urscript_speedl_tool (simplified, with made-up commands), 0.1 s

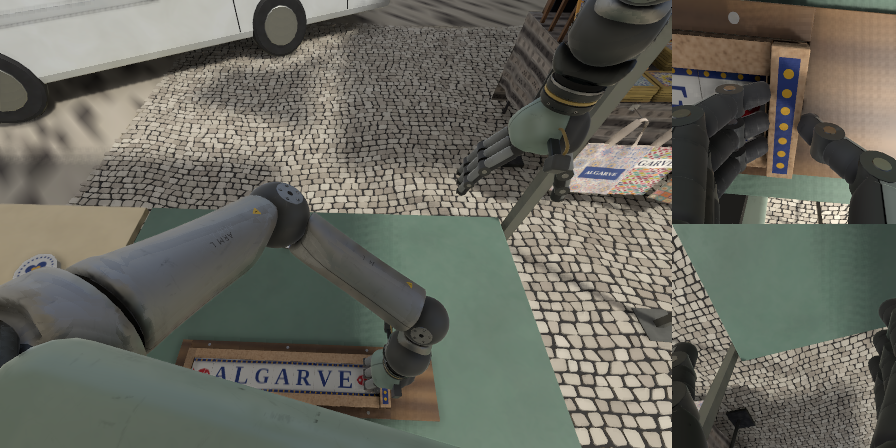R 284 357 346, 0 100 0, -97 0 24, 126, tips 0 -75 145, 23 74 147, 0 74 147, -23 74 147. L 111 775 132, -4 100 0, 100 4 -4, 19, tips 0 19 145, 23 -18 147, 0 -18 146, -23 -18 147. Base. Head 14 53. Camera 809, 0 80 60, 100 0 0

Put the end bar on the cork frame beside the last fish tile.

right: speedl(in_tool([0.000, 0.000, 0.000, 0.00, 0.00, 0.00]), a=5)
right: rq_move(0)
right: set_thumb([0.000, 0.000, 0.000])
right: set_index([0.000, 0.000, 0.000])
right: set_middle([0.000, 0.000, 0.000])
right: set_ring([0.000, 0.000, 0.000])
left: speedl(in_tool([0.000, -0.001, 0.011, 0.00, 0.00, 0.00]), a=5)
left: rq_move(248)
left: set_thumb([0.000, 0.000, 0.000])
left: set_index([0.000, 0.000, 0.000])
left: set_middle([0.000, 0.000, 0.000])
left: set_ring([0.000, 0.000, 0.000])
set_base([0.000, 0.000, 0.00])
set_head([0.00, 0.00])
